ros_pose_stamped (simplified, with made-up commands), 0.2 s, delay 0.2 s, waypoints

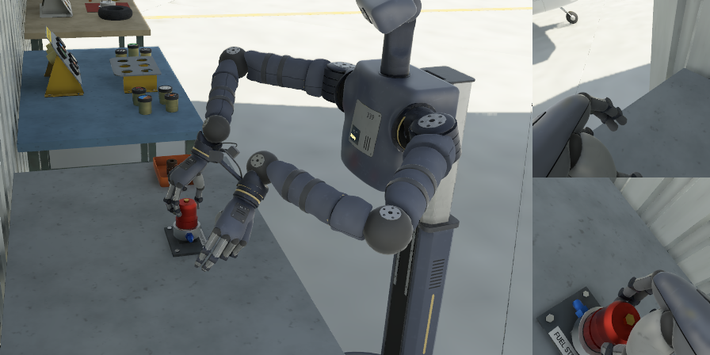R 539 -160 102, 0 0 -100, 96 28 0, 45, tips 16 17 124, 24 77 125, 6 78 125, -10 43 56, -22 42 51. L 608 213 185, 44 -21 -87, -44 -90 -1, 61, tips 15 -9 124, 24 -85 125, 7 -85 125, -10 -41 66, -21 -39 60. Base. Camera 1007 1441 962, -36 -83 -42, -92 38 4
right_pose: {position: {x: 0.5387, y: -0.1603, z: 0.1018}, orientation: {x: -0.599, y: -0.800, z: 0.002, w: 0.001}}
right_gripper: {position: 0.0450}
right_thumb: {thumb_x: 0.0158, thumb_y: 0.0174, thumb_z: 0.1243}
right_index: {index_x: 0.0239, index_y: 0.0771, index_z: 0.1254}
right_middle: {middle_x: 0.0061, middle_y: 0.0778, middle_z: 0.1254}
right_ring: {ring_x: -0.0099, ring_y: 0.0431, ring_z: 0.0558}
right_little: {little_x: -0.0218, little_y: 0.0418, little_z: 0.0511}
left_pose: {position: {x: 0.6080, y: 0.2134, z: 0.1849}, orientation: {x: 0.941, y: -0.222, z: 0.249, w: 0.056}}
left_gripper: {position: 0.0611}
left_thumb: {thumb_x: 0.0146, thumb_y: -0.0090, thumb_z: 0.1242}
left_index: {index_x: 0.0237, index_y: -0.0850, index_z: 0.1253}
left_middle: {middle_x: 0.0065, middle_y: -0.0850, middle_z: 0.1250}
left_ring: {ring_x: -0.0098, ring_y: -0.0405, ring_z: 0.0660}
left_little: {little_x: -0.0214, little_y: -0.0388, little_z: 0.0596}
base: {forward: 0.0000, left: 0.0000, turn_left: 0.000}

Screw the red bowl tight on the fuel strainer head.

right_pose: {position: {x: 0.5404, y: -0.1605, z: 0.1016}, orientation: {x: -0.881, y: -0.473, z: 0.000, w: 0.002}}
right_gripper: {position: 0.0300}
right_thumb: {thumb_x: 0.0177, thumb_y: 0.0514, thumb_z: 0.1143}
right_index: {index_x: 0.0216, index_y: 0.0573, index_z: 0.1213}
right_middle: {middle_x: 0.0060, middle_y: 0.0608, middle_z: 0.1204}
right_ring: {ring_x: -0.0100, ring_y: 0.0434, ring_z: 0.0556}
right_little: {little_x: -0.0212, little_y: 0.0410, little_z: 0.0514}
left_pose: {position: {x: 0.6085, y: 0.2131, z: 0.1845}, orientation: {x: 0.941, y: -0.224, z: 0.248, w: 0.055}}
left_thumb: {thumb_x: 0.0146, thumb_y: -0.0094, thumb_z: 0.1241}
left_index: {index_x: 0.0237, index_y: -0.0840, index_z: 0.1253}
left_middle: {middle_x: 0.0065, middle_y: -0.0843, middle_z: 0.1250}
left_ring: {ring_x: -0.0098, ring_y: -0.0406, ring_z: 0.0662}
left_little: {little_x: -0.0212, little_y: -0.0388, little_z: 0.0597}
base: {forward: -0.0005, left: 0.0000, turn_left: 0.000}
